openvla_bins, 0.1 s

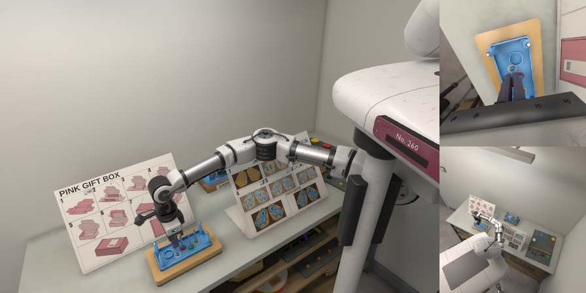R -151 323 818, 9 88 46, -49 -36 79, 5. Base. Camera 730, -9 -88 -46

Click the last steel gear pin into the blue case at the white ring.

129 129 128 128 128 128 0 128 128 128
